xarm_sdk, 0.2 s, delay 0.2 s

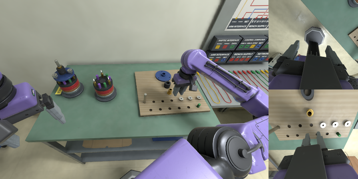R 315 -468 107, 1 1 -100, -39 -92 -1, 26. L 349 85 307, 0 0 -100, 0 -100 0, 94. Base. Head -34 49. Camera 115 -44 591, 55 -37 -75, -57 -83 0
right.set_servo_cartesian([315.0, -468.1, 107.4, -179.4, -0.2, -22.7])
right.set_gripper_position(233)
left.set_servo_cartesian([349.0, 84.6, 306.5, 179.9, 0.0, 0.1])
left.set_gripper_position(850)
base.move(0.0, 0.0, 0.0)
head.move(-34.4, 48.6)

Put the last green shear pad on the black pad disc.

right.set_servo_cartesian([235.9, -538.6, 83.1, -179.9, 0.0, -25.3])
left.set_servo_cartesian([349.1, 84.8, 306.5, 180.0, 0.0, 0.0])
base.move(0.1, 0.1, 0.0)
